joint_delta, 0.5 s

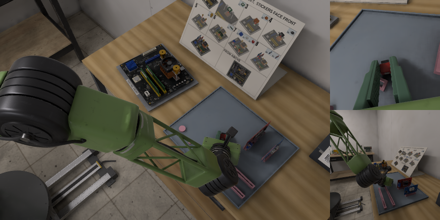R joints 18 74 67 74 56 47, 1111 -136 16, 41 71 -57, 87 -50 0, 19. Torso joints 806. Base. Camera 880 -512 850, 6 53 -84, 97 -23 -8

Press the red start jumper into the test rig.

R494459534476488499481 B500500500
